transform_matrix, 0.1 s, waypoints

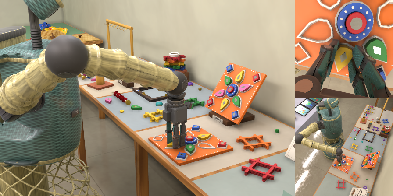R 658 -44 836, 0 0 -100, 73 -68 0, 31. Base. Camera 1026 -1325 1487, -33 88 -34, 94 34 -3
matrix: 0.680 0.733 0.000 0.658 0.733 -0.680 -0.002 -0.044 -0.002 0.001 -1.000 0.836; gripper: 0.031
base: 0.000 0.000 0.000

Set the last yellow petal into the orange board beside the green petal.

matrix: 0.688 0.725 0.001 0.658 0.725 -0.688 -0.003 -0.044 -0.001 0.002 -1.000 0.836; gripper: 0.041
base: 0.000 0.000 -0.001
